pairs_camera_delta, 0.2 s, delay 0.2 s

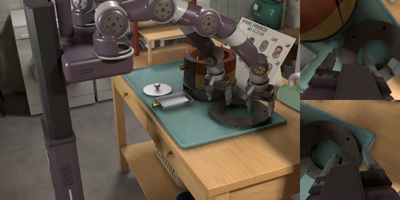R 439 38 1526, 21 75 63, 80 24 -55, 76. L 294 -4 1628, 21 74 64, 80 24 -55, 76. Base. Camera 792, -4 -89 -45

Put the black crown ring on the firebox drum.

R: position x=+2 y=+28 z=+14 rotation rx=-0.3 ry=+0.5 rz=-0.2 | L: position x=+1 y=+27 z=+13 rotation rx=-0.4 ry=+0.5 rz=+0.1 | base forward=+0 left=+0 turn_left=+0.0
